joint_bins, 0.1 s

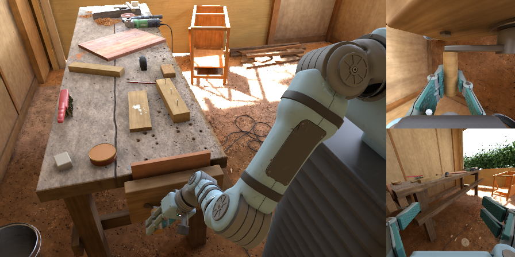R joints -15 34 67 -32 59 -121, 355 -294 832, 76 64 -7, 63 -77 -11, 120. L joints -31 39 94 -5 -60 21, 183 535 709, 16 57 -81, 0 -82 -58, 25. Torso joints 372. Camera -324 556 1449, 77 -21 -60, -26 -97 0

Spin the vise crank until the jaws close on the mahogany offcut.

128 128 129 128 128 128 255 124 125 150 125 110 128 39 128
